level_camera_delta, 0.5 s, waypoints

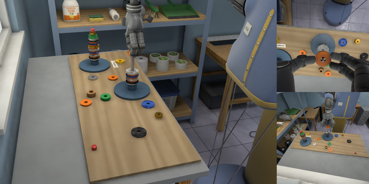R -13 462 1116, -1 100 0, 29 0 -96, 38, tips 0 -31 159, 15 29 161, -15 30 161. Base. Camera 668, 1 51 86, 100 -2 0

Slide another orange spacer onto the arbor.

R500557500500500500486t500509496i500492497m500492497 B500501500
